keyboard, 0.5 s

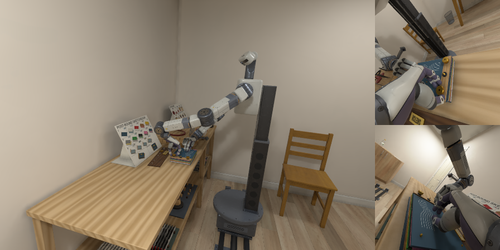R 26 541 1330, -32 74 -58, -36 -67 -65, 8, tips 16 38 122, 24 61 125, 7 61 125, -10 40 66, -21 39 59. L -67 533 1231, 0 100 0, -94 0 -34, 26, tips 15 -26 124, 23 -67 126, 6 -67 125, -10 -40 63, -22 -39 56. Base. Camera 590, 1 25 97, 100 -5 0

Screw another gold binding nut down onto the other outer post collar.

R> z33 L> f1 s1 q55 index 1 0 0 ring 0 0 2 little 0 0 1
